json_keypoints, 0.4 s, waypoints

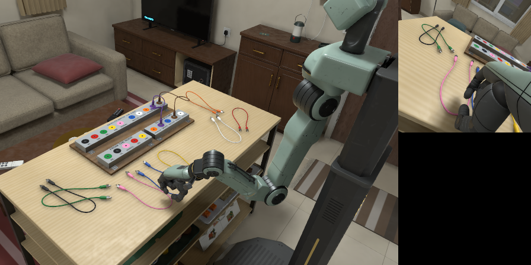R 378 350 39, 5 14 -99, 100 -1 5, 6, tips 22 39 128, 24 74 130, 8 53 84, -13 48 79. Base. Camera -179 964 931, 49 -65 -58, -76 -64 9
{"arm": {"points": [371.6, 333.2, 157.5, 365.3, 350.3, 38.2, 390.9, 350.1, 39.6], "thumb": [22.2, 39.0, 128.3], "index": [23.8, 74.4, 130.4], "middle": [8.4, 53.0, 84.1], "ring": [-13.4, 48.3, 78.5]}, "base": [0.0, 0.0, 0.000]}

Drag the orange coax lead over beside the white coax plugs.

{"arm": {"points": [452.6, 213.4, 215.8, 452.5, 230.7, 96.1, 481.9, 222.8, 98.8], "thumb": [22.3, 35.1, 128.7], "index": [23.1, 77.9, 130.3], "middle": [7.5, 52.0, 89.8], "ring": [-13.5, 48.3, 79.0]}}
